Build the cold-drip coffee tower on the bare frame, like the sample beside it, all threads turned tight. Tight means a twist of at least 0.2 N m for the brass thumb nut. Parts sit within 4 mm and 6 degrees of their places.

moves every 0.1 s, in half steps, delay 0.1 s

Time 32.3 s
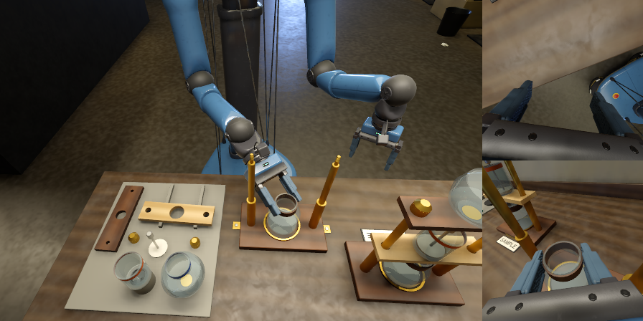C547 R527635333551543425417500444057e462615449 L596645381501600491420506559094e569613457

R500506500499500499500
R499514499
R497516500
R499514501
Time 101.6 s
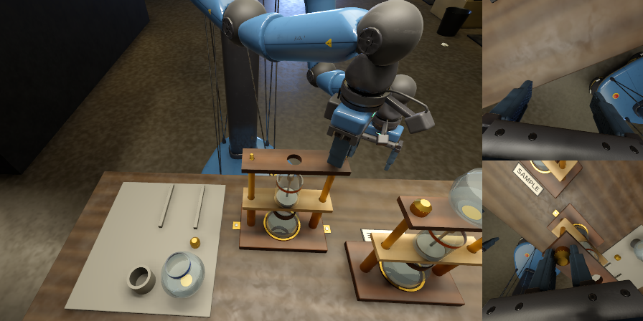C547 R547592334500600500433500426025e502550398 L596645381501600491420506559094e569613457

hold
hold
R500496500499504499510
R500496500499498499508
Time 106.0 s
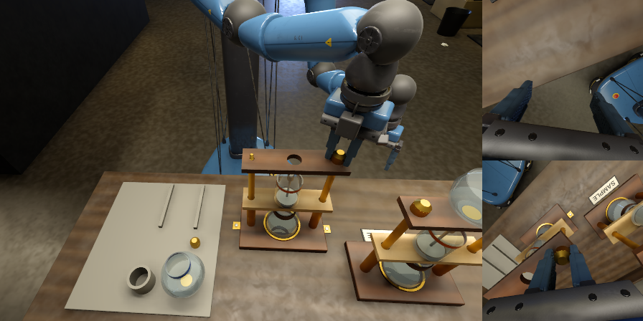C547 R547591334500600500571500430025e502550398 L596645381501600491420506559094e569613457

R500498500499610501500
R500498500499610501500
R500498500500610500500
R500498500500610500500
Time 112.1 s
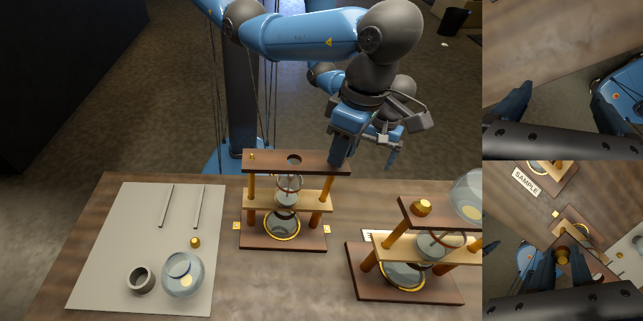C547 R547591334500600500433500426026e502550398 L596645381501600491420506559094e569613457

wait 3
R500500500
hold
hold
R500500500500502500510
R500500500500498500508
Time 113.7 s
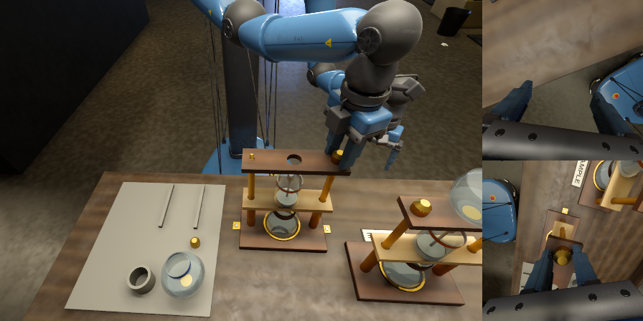C547 R547592334500600500558500418033e502551398 L596645381501600491420506559094e569613457

R500498500500434500500
R500500500501480499500
R500500500500538500500
R500500500500586500500
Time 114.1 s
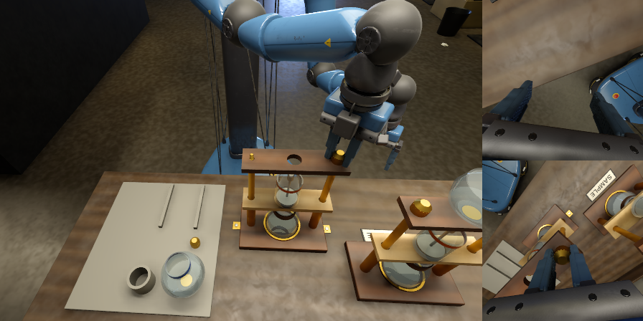C547 R547592334500600500570500429026e502550398 L596645381501600491420506559094e569613457

R501500501500608500500
R500498500500612500500
R500498500500612500500
R500498500500612500500
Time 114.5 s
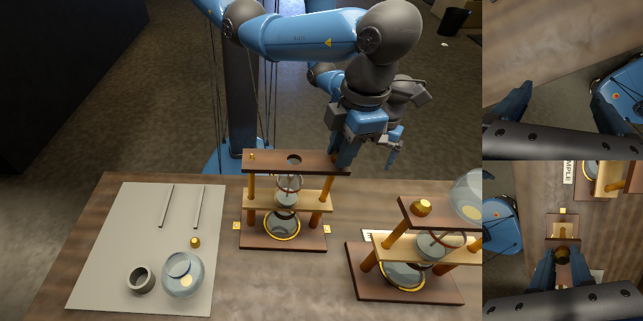C547 R547592334500600500506500400026e502550398 L596645381501600491420506559094e569613457

R500500500500610500500
R500500500500604500500
R499500501500566500500
hold
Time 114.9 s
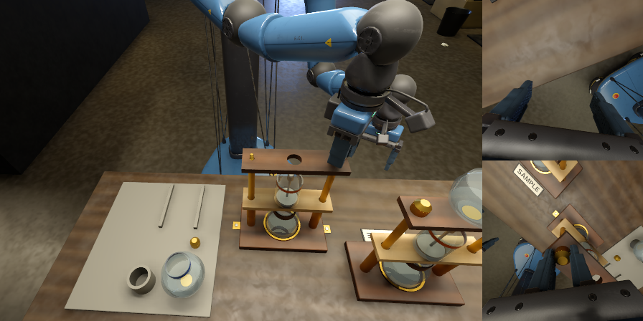C547 R547592334500600500435500424026e502550398 L596645381501600491420506559094e569613457

hold
hold
R500500500500504500510
R500500500500498500508
R500500500500458500500
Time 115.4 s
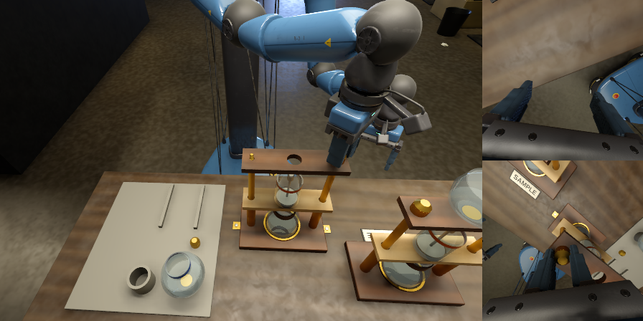C547 R547592334500600500431500427025e502551398 L596645381501600491420506559094e569613457

R500500500500414500500
R500500500500394500500
R499498501500390500500
R499498501500390500500
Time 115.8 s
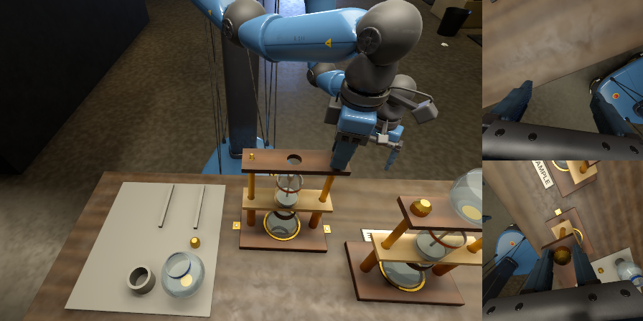C547 R547592334500600500488500401033e502551398 L596645381501600491420506559094e569613457

R500500500500390500500
R500500500500390500500
R500498500500396500467
R500498500500432500500
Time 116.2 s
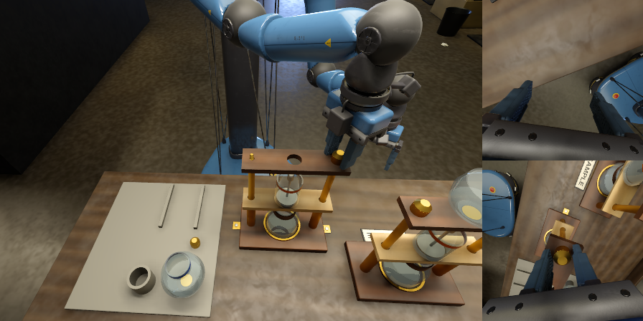C547 R547592334500600500565500424033e502551398 L596645381501600491420506559094e569613457

R500498500500480500500
R499500501500540500500
R499500501500588500500
R500500500500608500500
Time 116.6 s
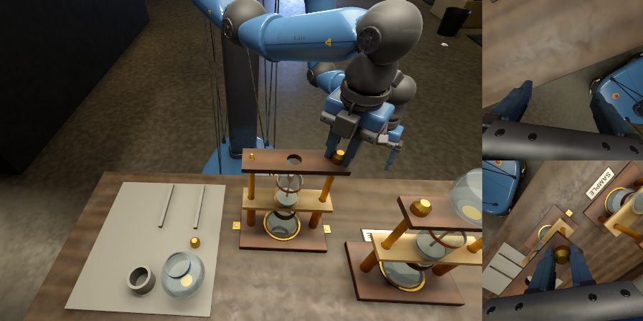C547 R547591334500600500570500429026e502551398 L596645381501600491420506559094e569613457

R500500500500610500500
R500500500500610500500
R500500500500610500500
R500498500500612500500
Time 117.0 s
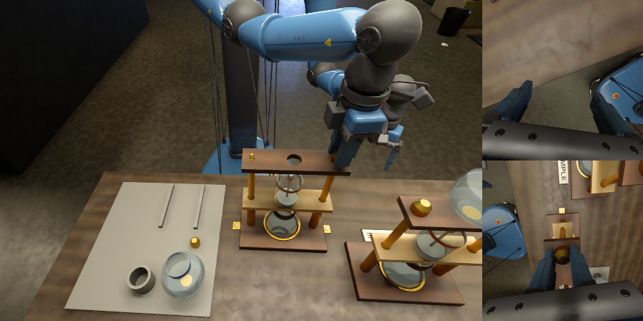C547 R547592334500600500486500401026e502550398 L596645381501600491420506559094e569613457

R500498500500604500500
R500500500500566500500
R500500500500524500500
hold
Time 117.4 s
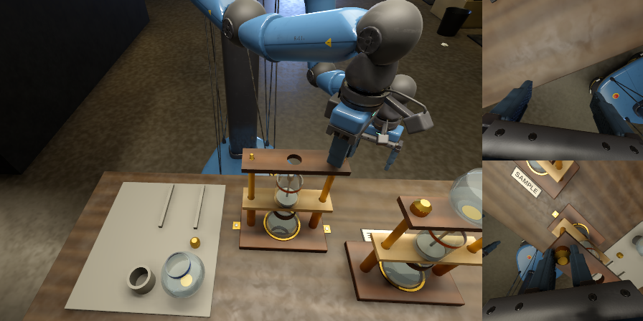C547 R547592334500600500432500426026e502550398 L596645381501600491420506559094e569613457

hold
R499500501500500500512
hold
hold
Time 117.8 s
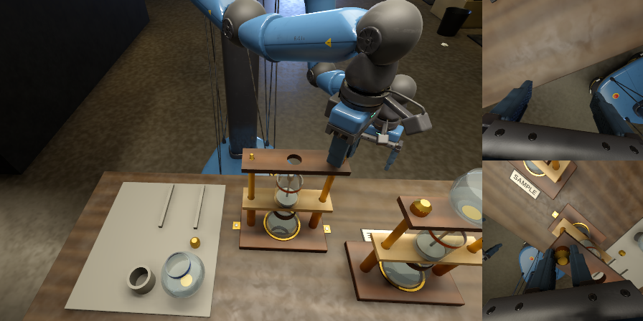C547 R547592334500600500432500427027e502551398 L596645381501600491420506559094e569613457

hold
R500498500
hold
R500498500500476500500
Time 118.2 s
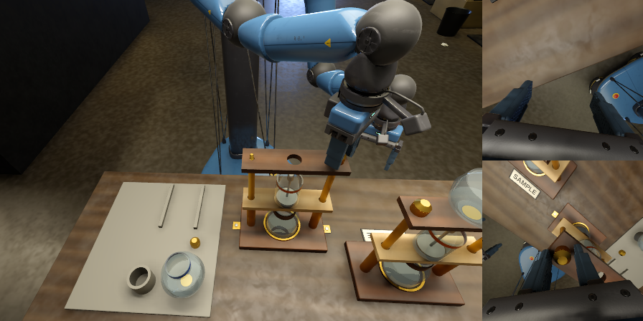C547 R547592334500600500432500427037e502550398 L596645381501600491420506559094e569613457

R500498500500430500500
R500498500500400500500
R500500500500392500500
R499500501500390500500
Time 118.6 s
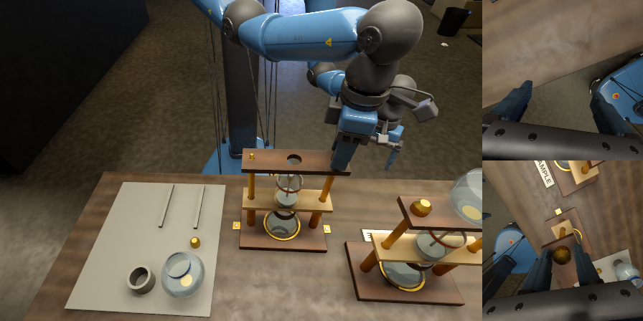C547 R547591334500600500491500400037e502550398 L596645381501600491420506559094e569613457

R499500501500390500500
R500488500500414500500
R499468499500458500500
R492458491500482500506
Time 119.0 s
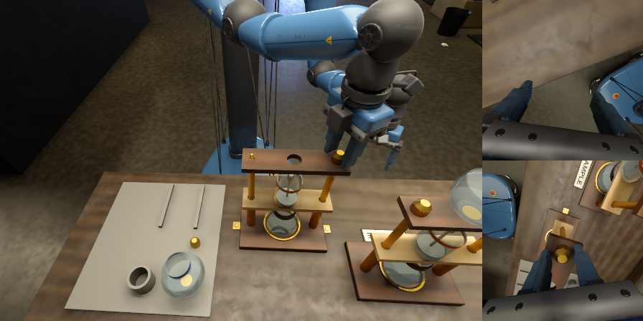C547 R547588334500600500549500413037e503549398 L596645381501600491420506559094e569613457

R479462479499482499500
R467474465497476500500
R459496456497468500500
R452510452496464499500
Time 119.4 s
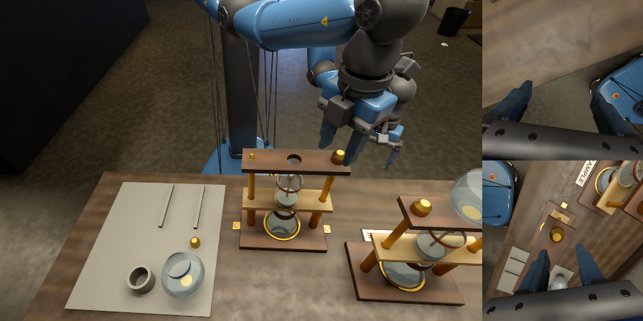C547 R541583327500600498564498423043e499543394 L596645381501600491420506559094e569613457

R442518454496464499500
R430524459493468499500
R415534470492472501500
R405540483492476501500
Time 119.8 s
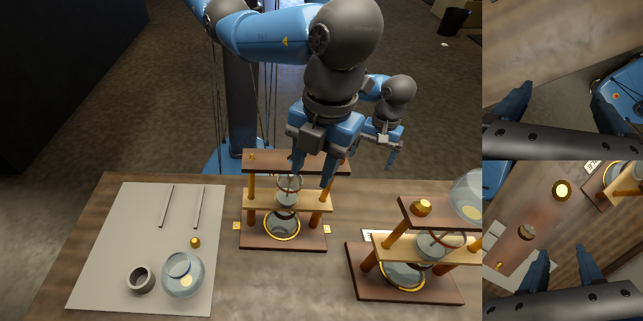C547 R528588319502600494580495440043e493547391 L596645381501600491420506559094e569613457

R403542492492482501500
R404544500492486501500
R407546506492488501500
R411552507494490500500
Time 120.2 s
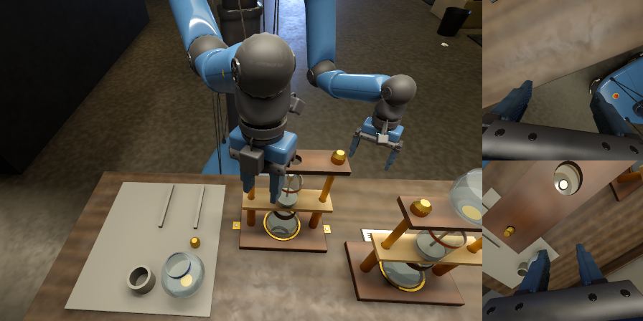C547 R504599318503599487588491453043e478571395 L596645381501600491420506559094e569613457

R415562508497488500500
R421570508499484501500
R430576507503482503500
R437582508506480502500
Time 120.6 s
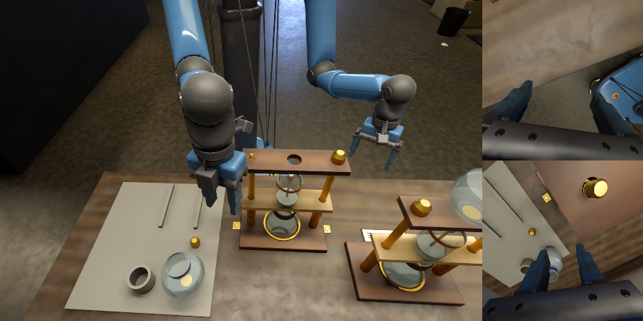C547 R488612319504599486592491462043e470581399 L596645381501600491420506559094e569613457

R441588509506480502500
R447590509506478502500
R452592509507476504500
R456594507509476505500
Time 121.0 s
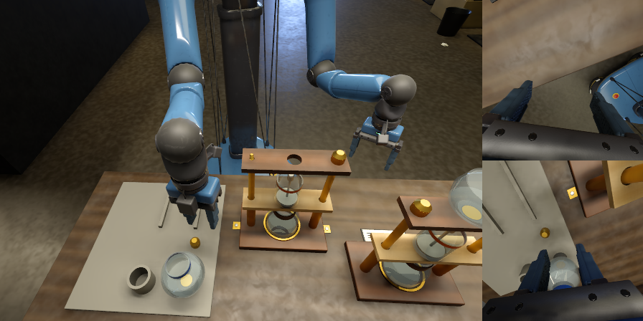C547 R476631321504600492597494477043e463588403 L596645381501600491420506559094e569613457

R462590507509478505500
R469574507509482505500
R479554505506486505500
R487530502503492503500
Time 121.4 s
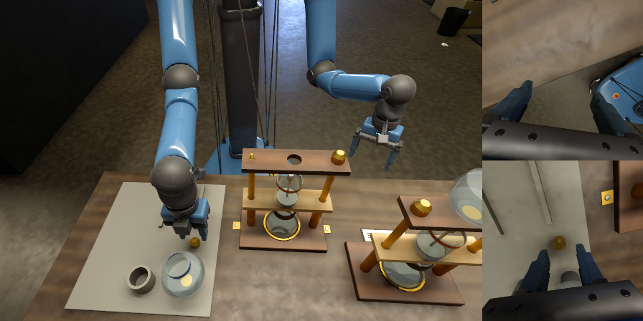C547 R468651323500600500600500494043e459588402 L596645381501600491420506559094e569613457

R496512502500496500500
hold
hold
hold
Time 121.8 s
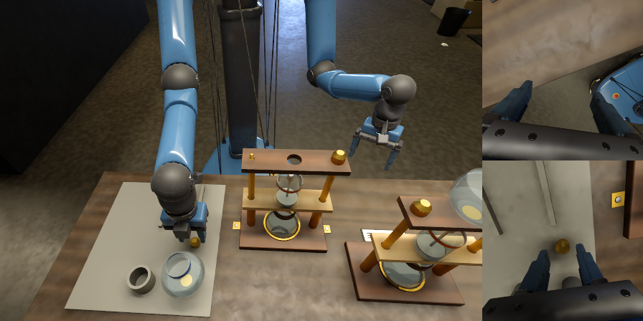C547 R467652323500600500600500495043e459587402 L596645381501600491420506559094e569613457

hold
R500518500
R500534500
R500540500
R500534500
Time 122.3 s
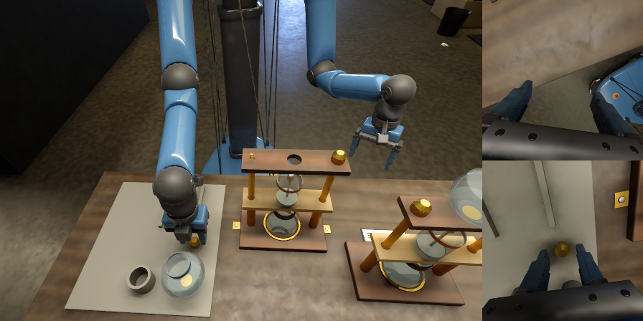C547 R467656323500600500600500495043e459587401 L596645381501600491420506559094e569613457

R500520500
hold
hold
R500498500500500500460
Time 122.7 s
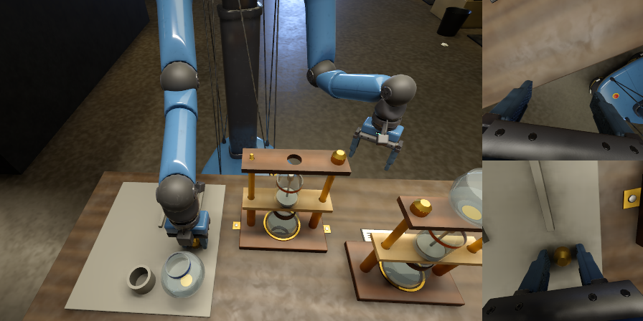C547 R467661323500600500600500495043e459585400 L596645381501600491420506559094e569613457

R500500500500500500460
R500500500500500500460
R499500501500500500463
hold
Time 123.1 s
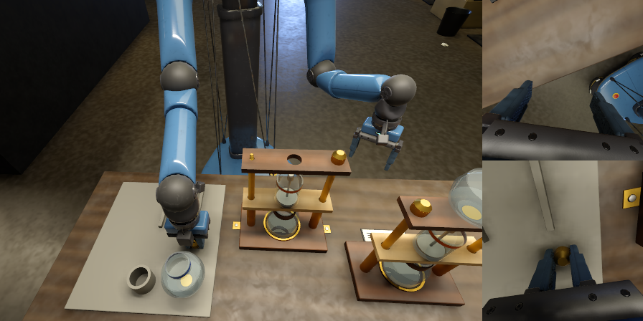C547 R467661323500600500600500495025e459585400 L596645381501600491420506559094e569613457

hold
hold
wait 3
R500486500
R500472500
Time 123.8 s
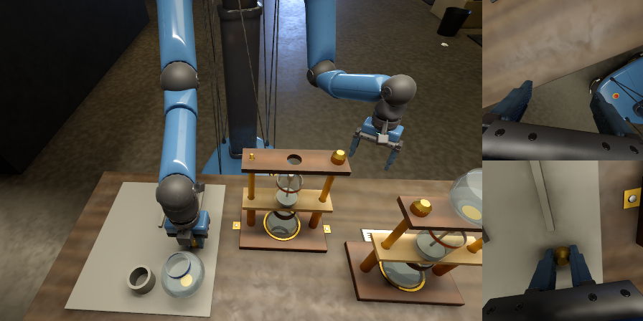C547 R467660323500600500600500495025e459586401 L596645381501600491420506559094e569613457

R500460500
R501454501
R501460501
R500474500
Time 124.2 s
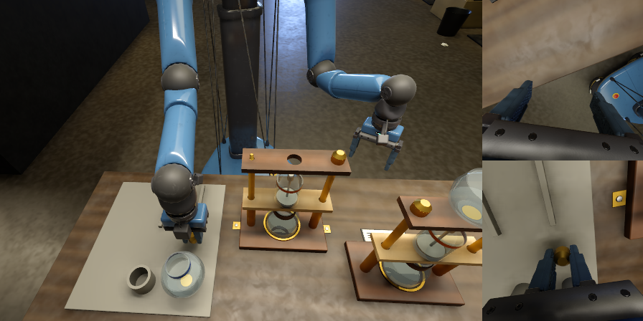C547 R467652323500600500600500495025e459588402 L596645381501600491420506559094e569613457

R500486500
hold
hold
hold
hold
